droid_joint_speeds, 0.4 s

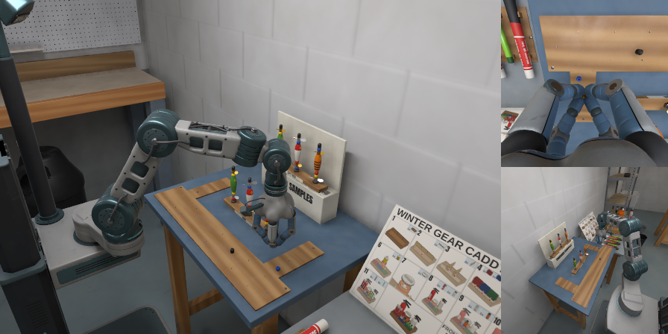R joints 77 -39 24 83 0 72 -84, 433 -422 114, 0 -1 -100, 70 72 0, 6, tips 0 -13 157, 13 0 157, 0 12 158, -13 0 158. Torso joints 550. Base. Camera -91 -1057 784, 50 72 -47, 82 -57 1

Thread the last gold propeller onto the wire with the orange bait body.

[-0.34, -0.04, -0.21, -0.15, 0.00, 0.36, 0.38, 1.00, 0.000, 0.000, 0.000, 0.000, 0.000, 0.000, 0.000, 0.000, 0.000, 0.000, 0.000, 0.000, 0.000, 0.000, 0.000, 0.000]
